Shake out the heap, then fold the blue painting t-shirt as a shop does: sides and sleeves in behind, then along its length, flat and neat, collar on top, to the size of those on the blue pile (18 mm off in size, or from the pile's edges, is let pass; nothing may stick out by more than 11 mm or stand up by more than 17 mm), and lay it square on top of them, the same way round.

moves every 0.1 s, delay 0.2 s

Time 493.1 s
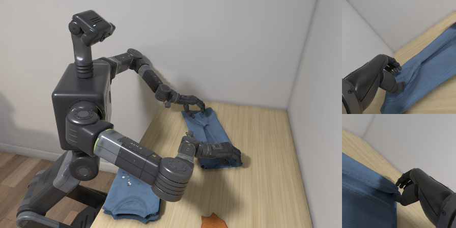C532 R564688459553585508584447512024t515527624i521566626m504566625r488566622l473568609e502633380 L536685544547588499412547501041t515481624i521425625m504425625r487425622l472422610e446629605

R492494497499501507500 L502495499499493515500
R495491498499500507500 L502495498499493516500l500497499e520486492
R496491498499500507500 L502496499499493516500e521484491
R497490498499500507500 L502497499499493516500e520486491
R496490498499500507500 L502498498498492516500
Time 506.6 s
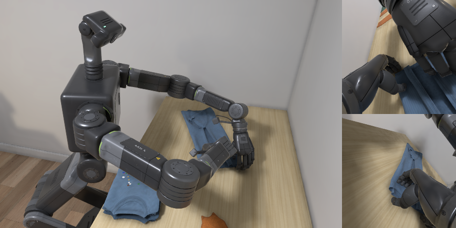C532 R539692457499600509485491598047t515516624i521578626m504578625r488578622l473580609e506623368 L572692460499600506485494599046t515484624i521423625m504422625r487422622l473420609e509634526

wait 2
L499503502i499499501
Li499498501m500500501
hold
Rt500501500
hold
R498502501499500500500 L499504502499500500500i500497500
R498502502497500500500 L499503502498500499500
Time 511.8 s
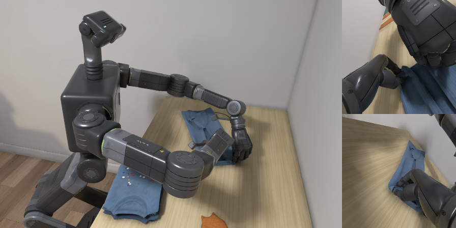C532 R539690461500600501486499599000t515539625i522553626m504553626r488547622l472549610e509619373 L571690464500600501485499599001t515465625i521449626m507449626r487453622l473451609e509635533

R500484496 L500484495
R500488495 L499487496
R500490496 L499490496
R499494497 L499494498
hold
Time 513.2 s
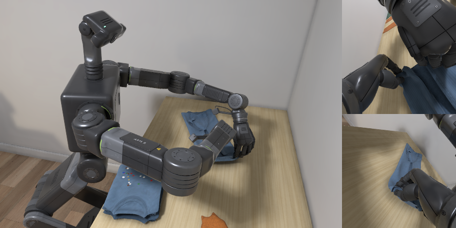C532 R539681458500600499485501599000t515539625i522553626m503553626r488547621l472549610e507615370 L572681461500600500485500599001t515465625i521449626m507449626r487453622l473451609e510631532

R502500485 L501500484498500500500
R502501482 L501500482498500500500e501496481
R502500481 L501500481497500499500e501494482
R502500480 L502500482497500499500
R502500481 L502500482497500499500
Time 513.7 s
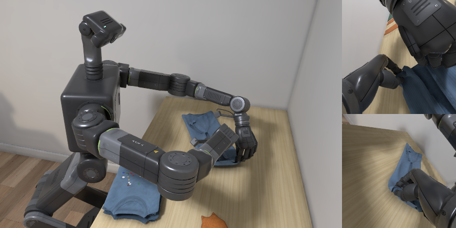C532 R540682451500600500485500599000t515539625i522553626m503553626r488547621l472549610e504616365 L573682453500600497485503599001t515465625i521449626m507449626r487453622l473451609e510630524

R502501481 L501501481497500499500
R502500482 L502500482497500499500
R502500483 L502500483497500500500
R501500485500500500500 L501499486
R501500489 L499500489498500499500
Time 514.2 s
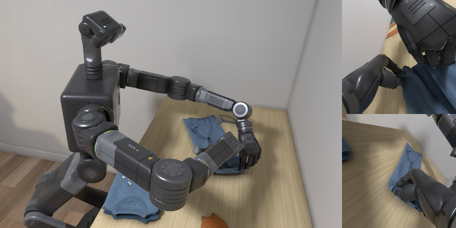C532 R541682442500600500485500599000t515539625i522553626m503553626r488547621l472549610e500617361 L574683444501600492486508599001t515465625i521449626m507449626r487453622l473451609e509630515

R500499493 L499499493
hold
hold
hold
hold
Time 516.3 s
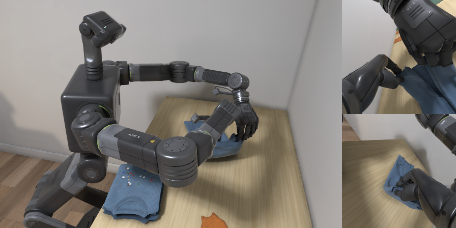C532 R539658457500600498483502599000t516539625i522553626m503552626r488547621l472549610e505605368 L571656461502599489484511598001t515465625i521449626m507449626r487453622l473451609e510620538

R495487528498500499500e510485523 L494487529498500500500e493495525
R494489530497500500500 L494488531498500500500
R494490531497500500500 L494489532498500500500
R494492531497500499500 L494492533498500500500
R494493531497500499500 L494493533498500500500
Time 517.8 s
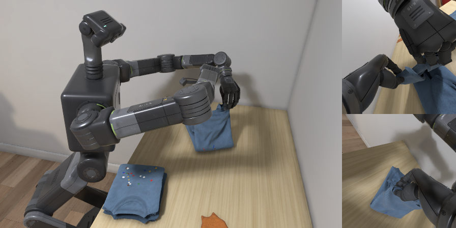C532 R532653502503598482483519597000t516539625i522553626m505553626r488547621l472549610e517591411 L564651508504597477483523596001t515465625i522449626m507449626r487453622l473451609e494624575

R495517524496500499500e500508533 L495517526497500500500e487509512
R495520523497500499500e500514531 L495521525497500500500
R495521521497500499500e501521527 L495522522497500499500
R496520519497500499500e501525526 L496522520
R496522517496500499500e499526524 L496524519498500499500
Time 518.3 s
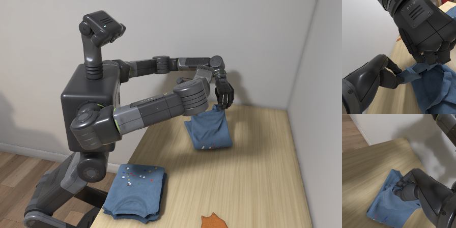C532 R529662514504597475484526595000t516539625i522553626m505552626r488547621l472549610e517595428 L561660521504596472483528595001t515465625i522449626m507449626r487453622l473451609e487629582

R496523516496500499500e498528525 L496524517497500500500
R496523514496500499500e497528523 L496524515497500500500
R496521512497500499500e497527520 L497522512
R497517508498500499500e497520515 L497518508499500499500
R498513505e497515510 L498513505
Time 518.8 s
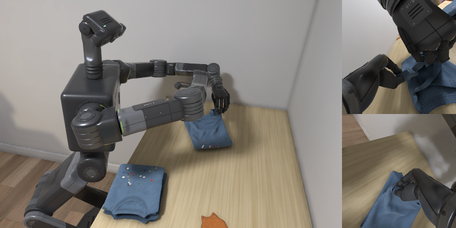C532 R528675524506594468484533593000t516539625i522553626m505552626r488547621l472549610e516611441 L560674531505594467484533593001t515464625i522449626m507449627r487453622l473451609e482636585

L499506502
R499502499500500500500
hold
R499499499
hold
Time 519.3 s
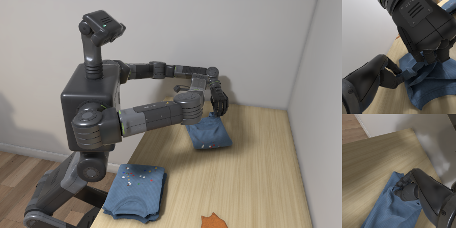C532 R528679525506594467484534593000t516539625i522553626m505552626r488547621l472549610e515614444 L560678532506594467484534593001t515464625i522449626m507449627r487453622l473451609e481638585

hold
L499498499499500500500
R499498497 L499498497
hold
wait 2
R499501501 L499500500
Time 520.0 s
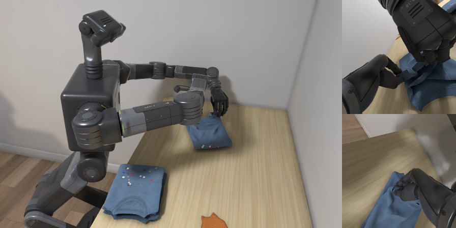C532 R528678525506594467484534593000t516539625i522553626m505552626r488547621l472549610e516614443 L560678532506594466484534593001t515464625i522449626m507449627r487453622l473451609e481638585

R498503502e499508507 L499503502
R497505504499501500500e497512508 L499506503
R497507505e497514509 L498507504501501500500
R497509506e496514509 L498508503
R498511505e496515508 L498511503
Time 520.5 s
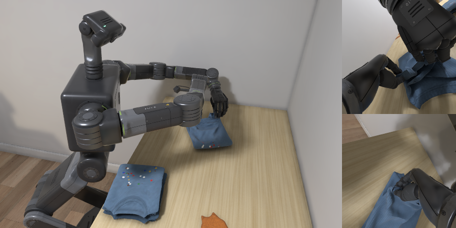C532 R527681527505594466485535593000t516539625i522553626m505552626r488547621l472549610e515618445 L559680533505594466484534593001t515464625i522449626m507449627r487453622l473451609e481639585

R498511504e496513508 L499510503
R498511503e496513507 L499510503
R498508502e497512505 L499507501
R499505501e497510504 L499505500
hold
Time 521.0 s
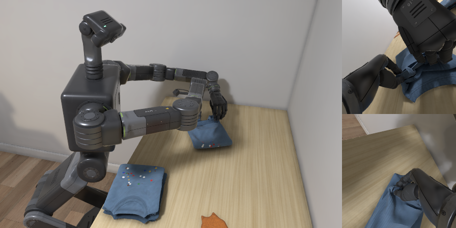C532 R527686529506594466485535593000t516539625i522553626m505552626r488547621l472549610e513623448 L559685535505594467485534593001t515464625i522449626m507449627r487453622l473451609e481641585

R499500499
hold
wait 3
R499499500 L499499500
R499499501 L499499501
R498499503 L498499503
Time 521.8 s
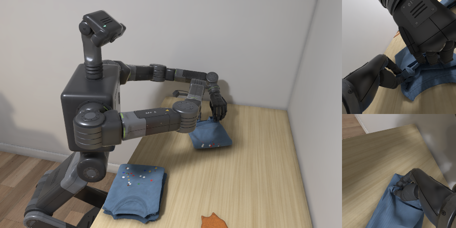C532 R527687529506594466485535593000t516539625i522553626m505552626r488547621l472549610e513626448 L559686535505594467485534593001t515464625i522449626m507449627r487453622l473451609e481641584

R497499505 L498498504
R497499506 L499498504
R498498505 L499498504499499499500
R499498503501500500500 L499499503
R498499502 L499499502
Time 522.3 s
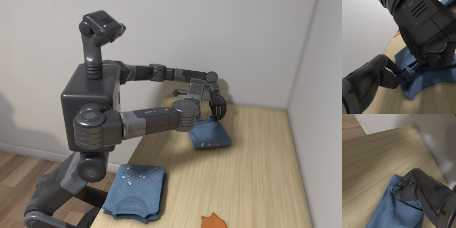C532 R526687532506594466485535593000t516539625i522553626m505552626r488547621l472549610e511626451 L559686537505594467485534593001t515464625i522449626m507449627r487453622l473451609e480641585

hold
R499499500
hold
hold
hold
R498497505 L497498506
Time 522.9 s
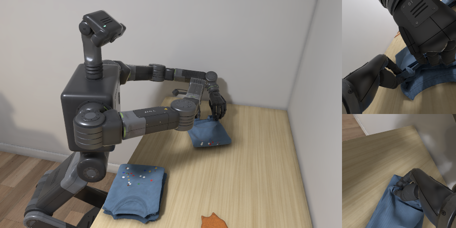C532 R526687533505594466485534593000t516539625i522553626m505552626r488547621l472549610e511626452 L559686538506594466484535592001t515464625i522449626m507449627r487453622l473451609e480641585

R497497511 L496498512501501501500
R496497510 L497498511
L499498504
hold
hold
hold
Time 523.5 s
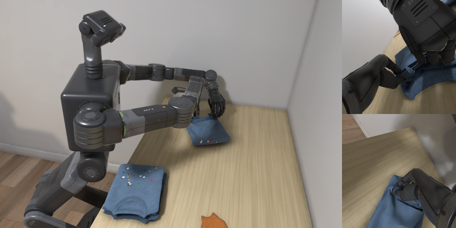C532 R525687537505594466485534593000t516539625i522553626m505552626r488547621l472549610e509626456 L558686542505594466485534593001t515464625i522449626m507449627r487453622l473451609e480641585

hold
R499496498 L499496498
R500493496 L499493497
R500489494 L499489495
R500487493501499500500 L499487493501500499500
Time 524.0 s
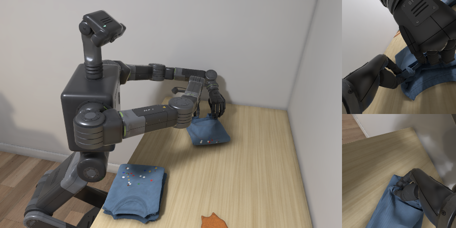C532 R525686536506594466485534593000t516539625i522553626m505552626r488547621l472549610e509626455 L558686542505594467485534593001t515464625i522449626m507449627r487453622l473451609e480641585

R500484493 L500484492
R501483492501500500500 L500483492501499500500
R501482491 L500483491501499500500
R501483490501500501500 L500483491
R500483491 L500482490501500500500
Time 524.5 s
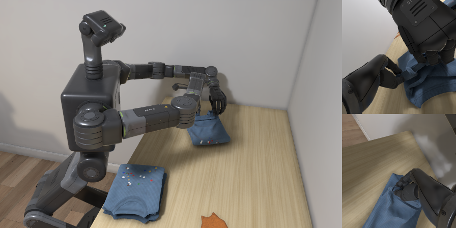C532 R526679533506594468484533593000t516539625i522553626m505552626r488547621l472549610e512622450 L559678538506595468484532593001t515464625i522449626m507449627r487453622l473451609e480638587

R500482490501500500500 L500482490
R500482491e504488492 L500483491501500500500e504490500
R500482491501500500500 L500482492
R500480492 L500479493501500500500
R500478492501500501500 L500478492502500500500
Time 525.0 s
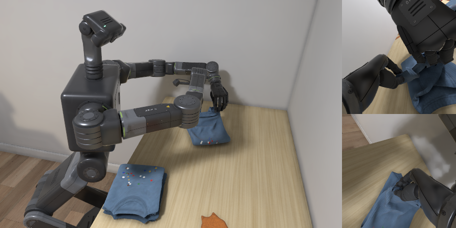C532 R527670529506595469484531594000t516539625i522553626m505553626r488547621l472549610e515617445 L559670534506595470484531594001t515464625i522449626m507449627r487453622l473451609e481634587

R500478493502500500500 L500477492
R500479494502500500500 L500479493502500500500
R499485495502500500500 L500485496
R499492498 L499491498501500500500
R499501504501500501500 L498501505501500501500
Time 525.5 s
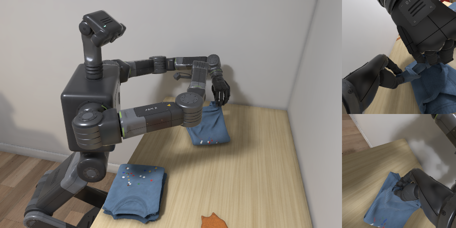C532 R527661526505596472484528594000t516539625i522553626m505553626r488547621l472549610e516614441 L560660531505596472484528595001t515464625i522449626m507449627r487453622l473451609e483630586

R497507511501500501500 L497507510502500500500
R496512513502500500500 L497512513502500500500
R496514512 L497513512
R498514509 L498514510
R498514508501500500500 L498514508501500500500
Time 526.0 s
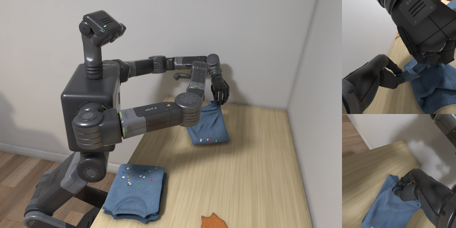C532 R526664530504596474483526595000t516539625i522553626m505553626r488547621l472549610e515616444 L559663536505597474484526595001t515464625i522449626m507449626r487453622l473451609e482630587

R498515506 L498515507
R498516506501500500500e496507507 L498515506501500500500
R498516506e496506507 L498515506501500500500
R498515506501500500500 L498515506
R498515506 L498516506501500500500e499503500
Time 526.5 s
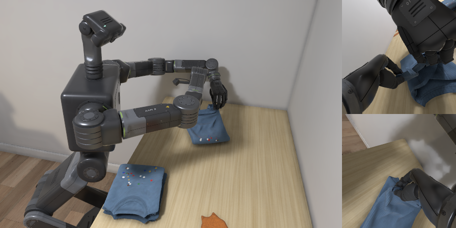C532 R526672535504597475483525595000t516539625i522553626m505553626r488547621l472549610e514620448 L558671540505597475484525595001t515465625i522449626m507449626r487453622l473451609e480633588

R498515506 L499515506
R498516505 L498515506
R498516504 L498516504
R498514504 L498514503
R498513503 L498513503
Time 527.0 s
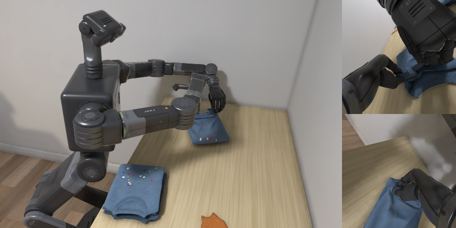C532 R525682538504597476483525595000t516539625i522553626m505553626r488547621l472549610e511625452 L558681544505597476484524596001t515465625i522449626m507449626r487453622l473451609e479636588

R499510501 L499510502
R499507500 L499507500
R499503500
L499500499
hold
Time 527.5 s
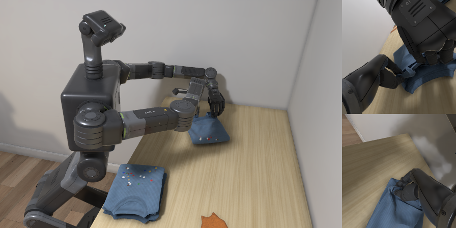C532 R525687540504597476483525595000t516539625i522553626m505553626r488547621l472549610e510628454 L558686545505597476484524596001t515465625i522449626m507449626r487453622l473451609e479639587

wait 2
Rt504536481i497479490m500490494r500502500l500502500 Lt504464483i497520491m498512494r500498500l499498500
Rt501518492i498494496m499500497r499509501l499508501 Lt502482493i499505497m498501497r500492500l498492501
Rt499495499i499510500m499512500r500516501l500518500 Lt500502498i499489499m498490498r499480502l499485501
Rt499486500i499511499m499514500r500519501l501519500 Lt500510500i499484499m499484499r500485500l500484500
Rt500483500i500513499m500513500r501512499l501513499 Lt500513501i499484499m499485500r501492499
